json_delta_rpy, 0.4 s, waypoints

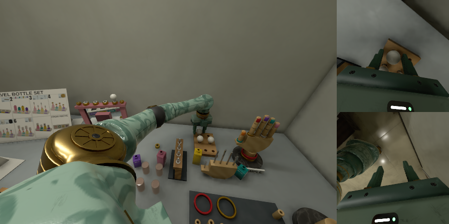R 332 -377 143, -1 0 -100, 51 -86 0, 54. L 575 438 48, 0 0 -100, 92 -38 0, 50. Base. Head 58 34. Camera 124 75 564, 44 70 -56, 85 -53 0

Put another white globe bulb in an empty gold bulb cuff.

{"right": {"position": {"x": 0.0, "y": -0.1, "z": 0.0}}, "left": {"position": {"x": 0.8, "y": -0.4, "z": 0.1}, "rotation": {"roll": 0.0, "pitch": -0.1, "yaw": 0.0}, "grip": 0.09}, "head": {"pan": -0.2, "tilt": 0.0}}
